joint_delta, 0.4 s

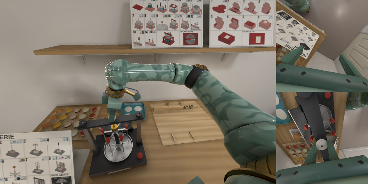R joints 97 31 -85 108 125 -96 31, 415 -48 1227, 6 26 -96, -97 23 0, 30. L joints 118 58 -93 41 145 -148 43, 450 601 1352, 0 0 -100, -1 100 0, 110. Torso joints 487. Base. Head -25 34. Camera 107 -37 1545, 76 -35 -55, -42 -91 0

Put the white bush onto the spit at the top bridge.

R489500497503485507498490 B500500500 E500500
